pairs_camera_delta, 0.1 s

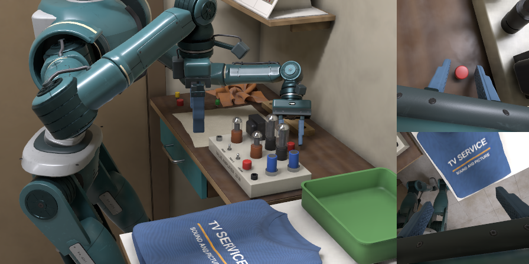R -3 -36 1174, 1 91 42, 5 42 -91, 110. L 268 27 1747, -5 97 -23, -100 -3 8, 43. Base. Camera 1567, -1 -91 -41

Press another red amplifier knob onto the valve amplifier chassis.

R: position x=+0 y=+0 z=+0 | L: position x=+0 y=+8 z=+3 rotation rx=-0.1 ry=-0.1 rz=-0.1 | base forward=+0 left=+0 turn_left=+0.0
